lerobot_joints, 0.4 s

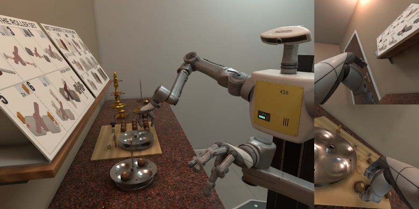R joints 71 109 -102 127 42 -60 95, 476 -598 65, -9 -11 -99, 75 -66 0, 47, tips 13 19 134, 26 82 135, 7 82 135, -11 43 71. L joints 41 47 -48 115 -33 -71 94, 722 213 237, 89 2 -46, -44 -23 -87, 104, tips 9 10 133, 25 -111 135, 7 -113 136, -11 -44 71. Torso joints 578. Base. Camera 1027 575 558, -46 -85 -27, -87 49 -5
{"right_j1.pos": 71.5, "right_j2.pos": 109.0, "right_j3.pos": -102.4, "right_j4.pos": 127.2, "right_j5.pos": 41.5, "right_j6.pos": -59.5, "right_j7.pos": 95.4, "right_grip.pos": 46, "right_thumb_x.pos": 13.3, "right_thumb_y.pos": 18.7, "right_thumb_z.pos": 134.2, "right_index_x.pos": 26.1, "right_index_y.pos": 82.2, "right_index_z.pos": 134.9, "right_middle_x.pos": 7.2, "right_middle_y.pos": 82.2, "right_middle_z.pos": 135.2, "right_ring_x.pos": -10.6, "right_ring_y.pos": 43.5, "right_ring_z.pos": 70.9, "left_j1.pos": 41.2, "left_j2.pos": 47.0, "left_j3.pos": -47.6, "left_j4.pos": 114.6, "left_j5.pos": -33.2, "left_j6.pos": -71.3, "left_j7.pos": 93.9, "left_grip.pos": 100, "left_thumb_x.pos": 8.7, "left_thumb_y.pos": 10.3, "left_thumb_z.pos": 132.6, "left_index_x.pos": 25.4, "left_index_y.pos": -110.9, "left_index_z.pos": 135.4, "left_middle_x.pos": 6.5, "left_middle_y.pos": -113.2, "left_middle_z.pos": 135.6, "left_ring_x.pos": -10.7, "left_ring_y.pos": -43.7, "left_ring_z.pos": 71.0, "t1.pos": 578.4, "forward.pos": 0.0, "left.pos": 0.0, "turn_left.pos": 0.0}

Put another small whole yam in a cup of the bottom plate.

{"right_j1.pos": 68.3, "right_j2.pos": 107.4, "right_j3.pos": -103.9, "right_j4.pos": 125.8, "right_j5.pos": 37.0, "right_j6.pos": -57.2, "right_j7.pos": 99.4, "right_grip.pos": 31, "right_thumb_x.pos": 15.0, "right_thumb_y.pos": 27.6, "right_thumb_z.pos": 134.2, "right_index_x.pos": 26.1, "right_index_y.pos": 75.3, "right_index_z.pos": 134.9, "right_middle_x.pos": 7.1, "right_middle_y.pos": 73.8, "right_middle_z.pos": 135.2, "right_ring_x.pos": -10.6, "right_ring_y.pos": 43.6, "right_ring_z.pos": 70.7, "left_j1.pos": 41.2, "left_j2.pos": 47.1, "left_j3.pos": -47.5, "left_j4.pos": 114.6, "left_j5.pos": -33.2, "left_j6.pos": -71.3, "left_j7.pos": 93.9, "left_grip.pos": 100, "left_thumb_x.pos": 8.6, "left_thumb_y.pos": 10.3, "left_thumb_z.pos": 133.1, "left_index_x.pos": 26.1, "left_index_y.pos": -112.8, "left_index_z.pos": 134.6, "left_middle_x.pos": 6.1, "left_middle_y.pos": -112.7, "left_middle_z.pos": 135.8, "left_ring_x.pos": -10.7, "left_ring_y.pos": -43.6, "left_ring_z.pos": 70.8, "t1.pos": 578.4, "forward.pos": 0.0, "left.pos": 0.0, "turn_left.pos": 0.0}
